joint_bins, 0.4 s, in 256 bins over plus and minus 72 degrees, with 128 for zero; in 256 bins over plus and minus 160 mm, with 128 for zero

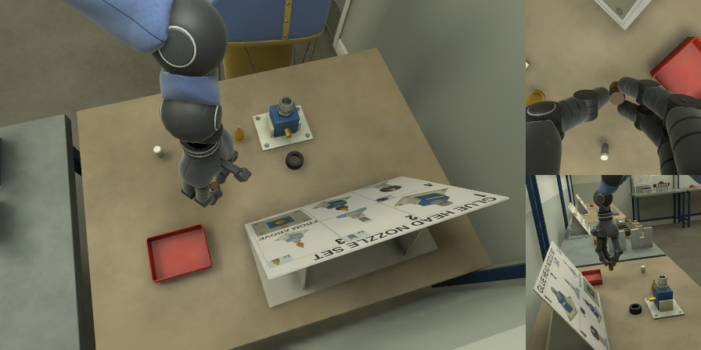R joints 138 31 -130 113 -63 32 -153, 695 -172 136, -1 1 -100, 76 -65 -2, 8, tips 0 -15 177, 15 14 178, -15 16 178. Torso joints 517. Camera 941 -115 763, -38 6 -92, 10 99 2

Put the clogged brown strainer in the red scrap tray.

119 132 126 111 121 126 115 0 128 128 128 128 128 128 128 128 128 128
